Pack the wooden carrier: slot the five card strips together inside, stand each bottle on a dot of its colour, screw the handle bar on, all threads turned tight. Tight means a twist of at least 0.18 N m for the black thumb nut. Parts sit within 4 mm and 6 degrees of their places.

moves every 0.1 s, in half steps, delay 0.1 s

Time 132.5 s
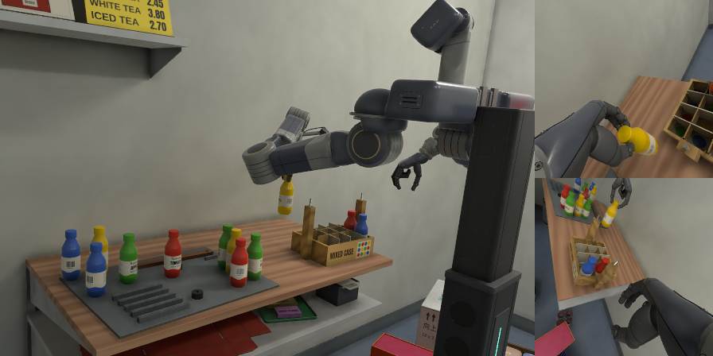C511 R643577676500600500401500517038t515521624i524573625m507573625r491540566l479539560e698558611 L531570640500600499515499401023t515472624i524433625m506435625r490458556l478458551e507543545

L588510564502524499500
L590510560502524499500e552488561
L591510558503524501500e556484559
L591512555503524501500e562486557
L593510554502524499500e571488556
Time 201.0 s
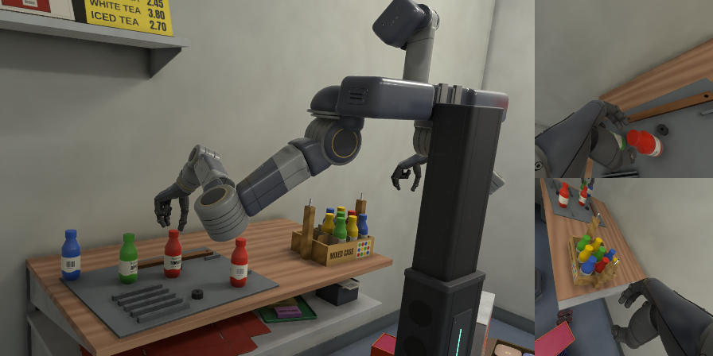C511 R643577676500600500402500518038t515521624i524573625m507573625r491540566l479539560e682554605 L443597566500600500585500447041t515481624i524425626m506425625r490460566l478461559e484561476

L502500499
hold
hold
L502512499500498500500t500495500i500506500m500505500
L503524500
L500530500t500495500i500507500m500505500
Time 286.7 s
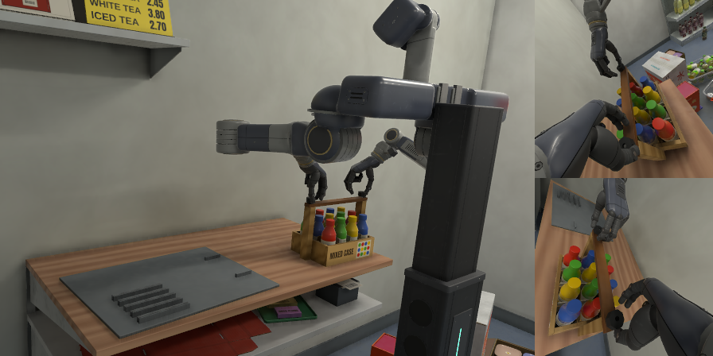C511 R597584668500600501400500501042t511516624i524573625m507573625r491540566l479539560e669561615 L549584630500600500441500419043t521484624i524427625m506427625r490459566l479461560e482530550

R474498469498490501500t507502501 L491500534t493499500
R467500483497492500500t502504500 L510500533t497496500
R462500496499492498500t498505499 L525500526t499494499
R469500509500492500500 L534498512t501494500e521494524
R481498525501492502500 L538498491t503494500e510488513
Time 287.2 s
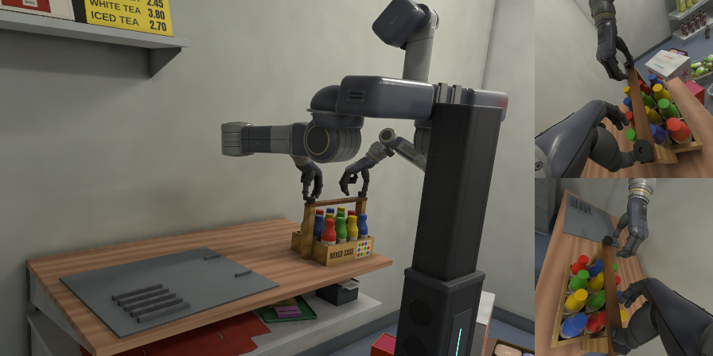C511 R590584663500600500400500493040t518518625i524573625m507573625r491540566l479539560e666561618 L549584638500600500441500419043t512484625i524427625m506427625r490459566l479461560e487531555

R499496531501490502500t498501500 L531498471t504496500
R517498529502490499500t496499500 L518500458t506499500
R530498520502492499500t495497501e500482507 L502500456t506504500
R534500509500492500500t496493501e509486498 L487502460t505508501
R538500496500492500500t499491501 L474504469t502510502
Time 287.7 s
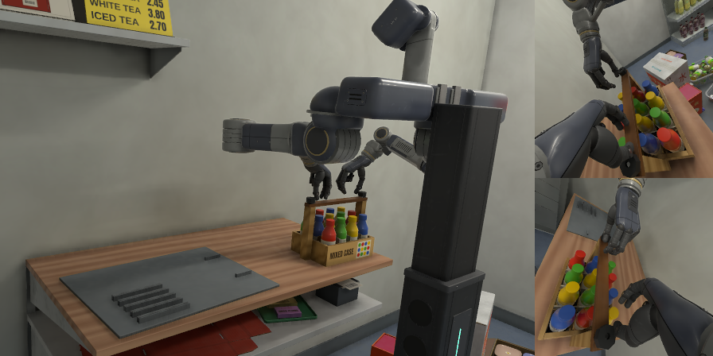C511 R591583671500600500401500484031t513527623i524573625m507573625r491540566l479539560e664557623 L555583632500600500441500420030t518471623i524427625m506427625r490459566l479461560e485528554

R537500482500490500500t502490501 L463504481t499511502
R530500477500492500500t505490502 L459502489t496510501
R523500480t507494501 L467500490t493508500
R514498489t507498501 L480498490t493504500
Rt502503500 Lt497498500
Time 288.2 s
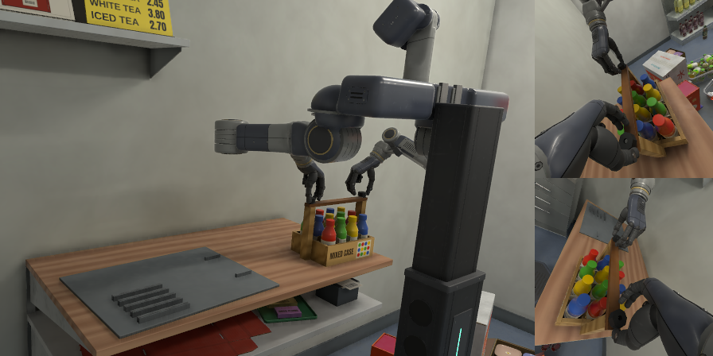C511 R599584668499600500402500478043t514515625i524573625m507573625r491540566l479539560e667558619 L548584629500600500441500419042t516484625i524427625m506427625r490459566l479461560e481529548

R503500498t500505499 L498500497t499496500
Rt499504499 Lt500496500
hold
L497498502500496500500
L492498519500488500500t500499500
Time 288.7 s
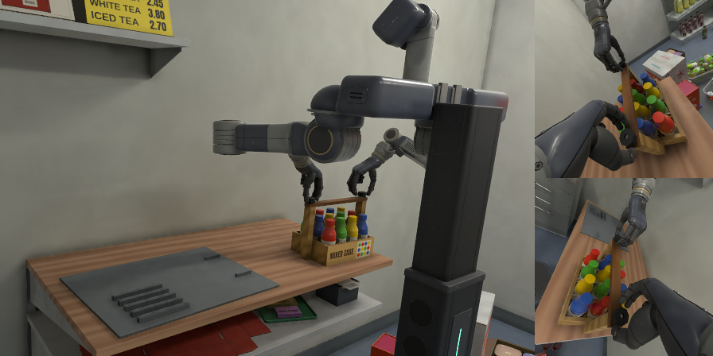C511 R599584668500600500402499478038t515520624i524573625m507573625r491540566l479539560e668558619 L547584629500600500441500419039t515481625i524427625m506427625r490459566l479461560e481529548

R497498490500498500500 L490500533500482500500
R489498476500494500500 L495500536500480500500
R482498466500492500500 L506498534502480499500
R474498467500492500500t500502500 L516498531503478500500t501497499e521484527
R469498476500492500500t500504500e490498510 L525498519501478502500t502496499
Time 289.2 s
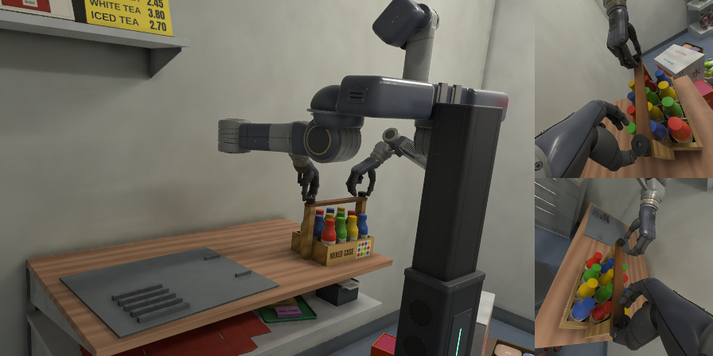C511 R597584663500600500403500474041t515517624i524573625m507573625r491540566l479539560e667560619 L547584638501600500456500410041t513483625i524427625m506427625r490459566l479461560e486527555

R462498486500490500500 L530498503500480500500t503497499
R461498502501490502500t499506500 L529498485502480499500t504498500
R472498519501490502500t498506499 L521502469500480500500
R489498531502492499500t496504500 L508502461500480500500t504503501
R507500532502492499500t497501500 L495502461500478500500t503507502
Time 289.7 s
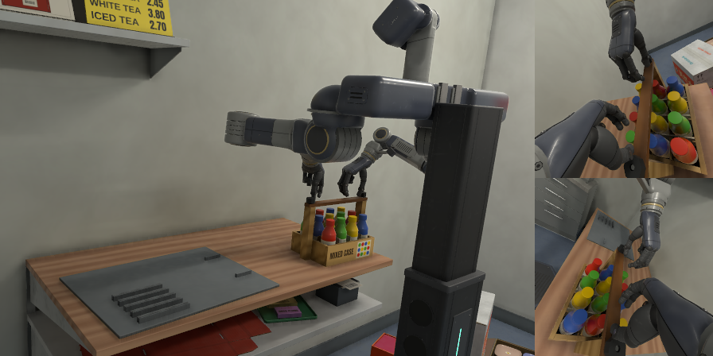C511 R589584664499600500406499466034t516524624i524573625m507573625r491540566l479539560e662557624 L553584637500600500473500404030t515472623i524427625m506427625r490459566l479461560e488523557

R522498526500490500500t497497500 L483502465498478501500t501510502
R529498515500490500500t497493501 L470502470498478501500t497511502
R534500504500492500500t499490501 L461502479500480500500t495510501
R537500492502492499500t502489502 L453502491500480500500t492507500
R535500476500492500500t505489501 L455500507498480501500t492502499
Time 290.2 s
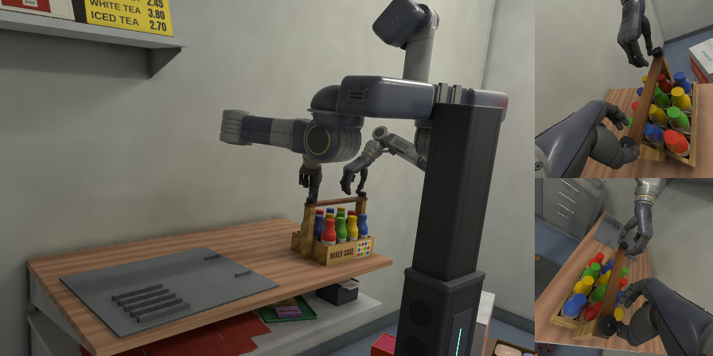C511 R594584669499600500409499458033t508526623i524573625m507573625r491540566l479539560e662555625 L547584631501600500493501400043t520484625i524427625m506427625r490459566l479461560e484523553

R524500462500492500500t508492501e519506483 L469500521500478503500t494498499
R510500457499490498500t510497501e515504486 L488498527501480502500t499496500
R493500458500490500500t508502500 L499498531500480500500t501496500
R477498467500492500500t504505500 L508498527500480500500
R467498480500492500500t499505500 L522500516500480500500t503496500e533494533
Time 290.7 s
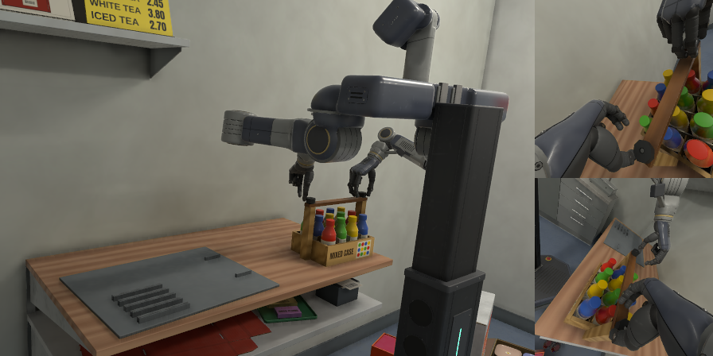C511 R597584660499600501413500450043t518515625i524573625m507573625r491540566l479539560e665557622 L542584638500600500513500401040t512482624i524427625m506427625r490459566l479461560e489524558

R464500495500492500500t497504500 L532500503502480499500t503498500
R470498513500492500500 L537500489502480499500t505499500
R483498528500490500500t496502499 L531500474500478500500t505503501
R500498533500490500500t495499500 L520500464500478500500t505506501
R515500529500492500500e488476517 L508500458500480500500t502509501
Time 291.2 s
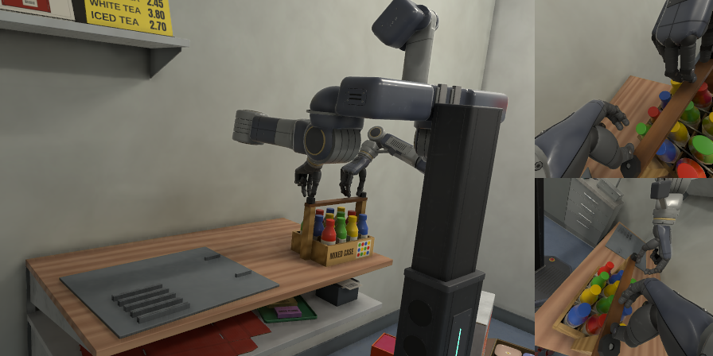C511 R589584662500600500417500444034t518524624i524573625m507573625r491540566l479539560e659555627 L548584638500600500530500405031t516472623i524427625m506427625r490459566l479461560e494523563

R525500523500492500500t497493501 L490502454498480501500t499510501
R533500513500490500500t499491501 L474502459498480501500t497508501
R539500498500490500500t501490501 L459500473500480500500t496504501
R539498485502492499500t504491501e521498489 L457498490500480500500t496500500
R534498469502492499500t507494501e533492484 L462498506500480500500t497497500e498494497
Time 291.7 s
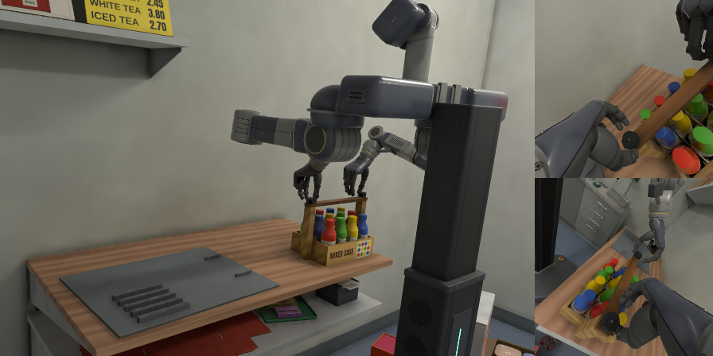C511 R596584667500600500423500436039t508519624i524573625m507573625r491540566l479539560e660551628 L543584629500600500550500413043t517484625i524427625m506427625r490459566l479461560e491523560

R522498460500492500500t508498501e531492484 L472498519500480500500t499496499
R503498458498492501500t507502500e516498491 L481496527501480502500
R482500463500492500500t502505500 L493498528500480500500
R468500474500490500500t499505499 L508500527500480500500t502498500
R464500490500490500500t498504500 L522500519500480500500t502499500
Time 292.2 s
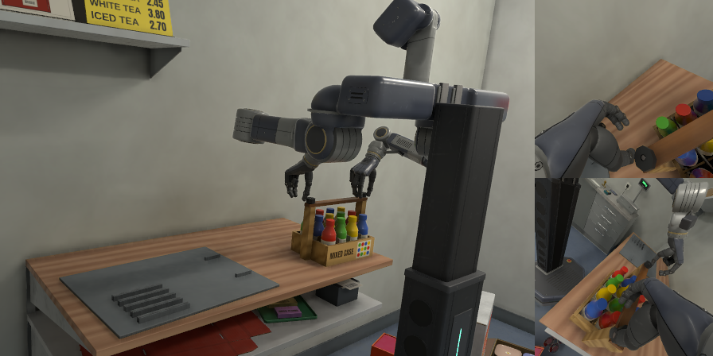C511 R597584658500600501428500430041t517517625i524573625m507573625r491540566l479539560e664551626 L538584635500600500565500424038t513480624i524427625m506427625r490459566l479461560e496523565

R466498508500492500500 L533500507500480500500
R475498524500492500500t497501500 L537500492500480500500t503502501
R489498531500492500500t496499500 L534500479500480500500t503505501
R503500533500490500500t495496500 L527502467500480500500t501508501
R516500531500490500500 L516502455500480500500t499509501
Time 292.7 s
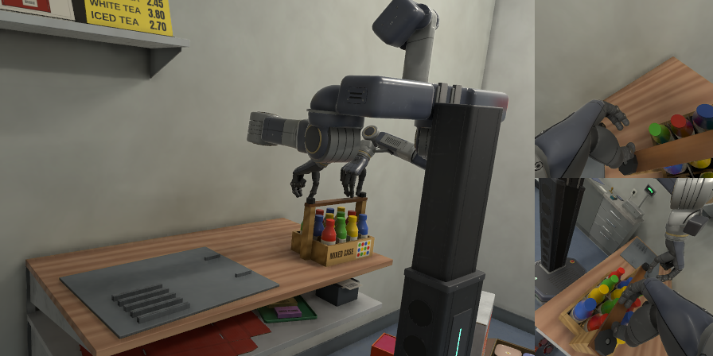C511 R591584663500600500434500425032t515526624i524573625m507573625r491540566l479539560e656548632 L545584636500600500578500438032t519473624i524427625m506427625r490459566l479461560e505524570

R530498523502492499500t498492501e497478510 L508502454500484500500t496509501e500500500
R540496510502492499500t500492501e517470502 L503502465t494507501
R541498501501492502500t502495501e522476499 L503500478501498502500t494503500
R530502500e512488499 Lt498498500
R514502502500500500500t503502500 Lt500496500
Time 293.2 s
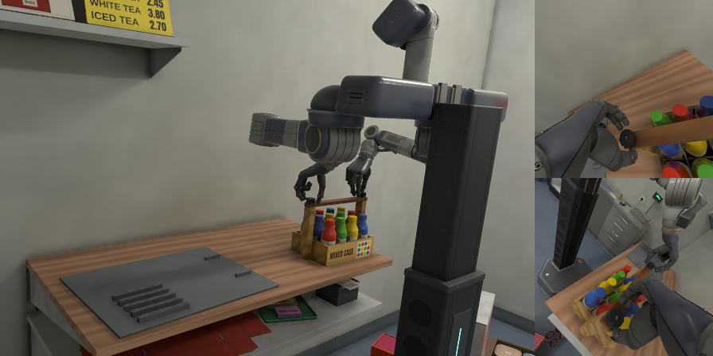C511 R599584667499600500440500420041t513517625i524573625m507573625r491540566l479539560e659543632 L547585628500600501584501446042t514484625i524427625m506427625r490459566l479461560e505524570

L499500498
Rt501503499
R500498497
Rt500501500
L492498493
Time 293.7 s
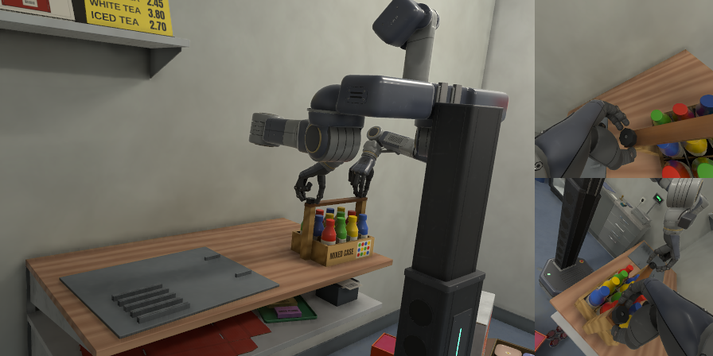C511 R600585668500600500440500420038t515520624i524573625m507573625r491540566l479539560e659543632 L547585628500600501584500446038t515480625i524427625m506427625r490459566l479461560e505524570

R499498496 L477496487
R501498489 L463494488
R505494471e523492490 L458496497
R506494458e532488486 L462498509
R499496456e523498487 L470498523t501498499
